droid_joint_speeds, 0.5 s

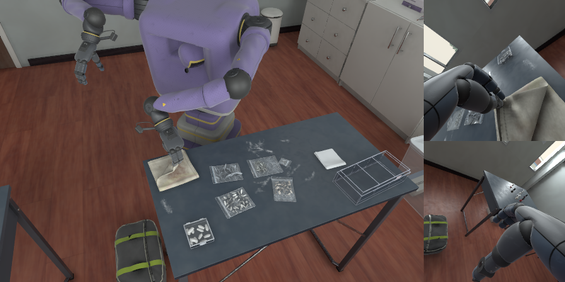R joints 112 68 -94 137 -115 80 -108, 450 -258 995, 0 0 -100, 100 0 0, 83, tips 17 -11 104, 26 92 107, 7 92 107. L joints 94 15 -109 86 55 -108 134, 563 172 834, 3 22 -97, -47 -86 -21, 0, tips 16 -34 106, 26 -42 107, 7 -42 107. Torso joints 275. Camera 1108 574 1585, -64 -31 -70, -45 89 2

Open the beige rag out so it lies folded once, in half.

[-0.01, 0.00, -0.01, 0.00, -0.01, -0.01, 0.00, 0.00, 0.000, 0.000, 0.000, 0.000, 0.000, 0.000, 0.000, 0.000, 0.000, 0.05, 0.36, -0.13, 0.09, -0.27, 0.50, -0.31, 1.00, 0.000, 0.000, 0.000, 0.000, 0.000, 0.000, 0.000, 0.000, 0.000, 0.004]
